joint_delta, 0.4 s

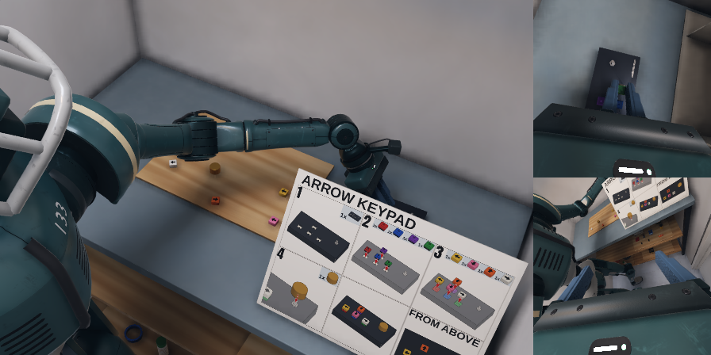R joints 38 72 -17 119 -47 81 -25, 344 -204 1179, -5 83 -55, 92 -17 -35, 110. L joints 16 51 3 62 70 -58 139, 517 583 863, 61 -10 -79, -17 -99 -1, 14. Torso joints 451. Base. Camera 491 -307 1852, -19 65 -73, 95 30 2

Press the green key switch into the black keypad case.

L509494494492495503498486 B500500500
